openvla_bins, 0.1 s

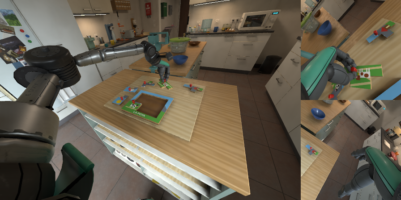R 305 -265 159, 9 78 63, 50 -58 64, 96, tips 15 -12 123, 21 106 124, 4 106 125, -13 107 122, -28 104 102. L 85 -127 617, 9 77 63, -65 53 -55, 5, tips 15 -36 124, 24 -57 126, 6 -54 125, -10 -41 57, -21 -41 52. Base. Head 31 30. Camera 381, -9 -78 -62

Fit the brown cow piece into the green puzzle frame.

128 128 128 128 128 128 255 128 128 128 128 128 128 128 128 128 128 128 128 128 128 128 123 136 119 131 155 150 0 128 128 128 128 128 128 128 128 128 128 128 128 128 128 128 128 128 128 128 128
